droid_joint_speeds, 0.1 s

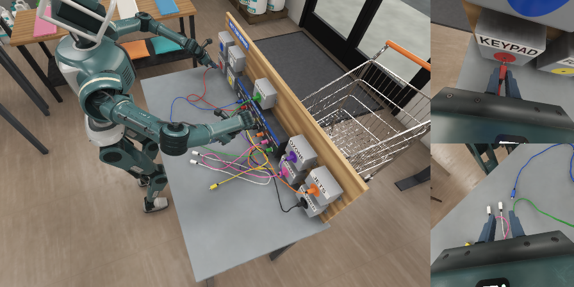R joints 100 58 -120 79 -49 96 -131, 395 -337 984, -53 38 -76, 57 82 1, 29. L joints 70 44 -88 90 -141 54 63, 618 224 910, 65 0 -76, -1 -100 0, 14. Torso joints 442. Base. Camera 190 -927 1824, 21 54 -82, 94 -35 1

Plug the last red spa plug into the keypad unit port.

[0.00, 0.00, 0.00, 0.01, 0.00, 0.00, 0.01, 0.74, 0.02, -0.04, 0.01, -0.11, 0.05, -0.04, -0.07, 1.00, 0.000, 0.000, 0.000, 0.00]
